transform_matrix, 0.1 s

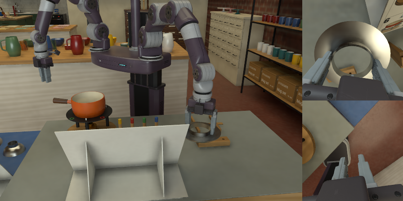R 387 -265 238, -1 0 -100, 10 -99 0, 25. L 300 593 172, 0 1 -100, 19 -98 -1, 86. Base. Camera 1108 936 645, -75 -54 -38, -58 82 -1
right matrix: 0.995 0.102 -0.007 0.387 0.102 -0.995 -0.002 -0.265 -0.007 0.001 -1.000 0.238; gripper: 0.025
left matrix: 0.981 0.192 0.000 0.300 0.192 -0.981 0.009 0.593 0.002 -0.009 -1.000 0.172; gripper: 0.086
base: 0.000 0.000 0.000

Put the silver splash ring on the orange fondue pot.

right matrix: 0.995 0.102 -0.006 0.387 0.102 -0.995 0.000 -0.266 -0.006 -0.001 -1.000 0.238
left matrix: 0.983 0.184 -0.003 0.304 0.184 -0.983 -0.004 0.546 -0.004 0.003 -1.000 0.207; gripper: 0.076
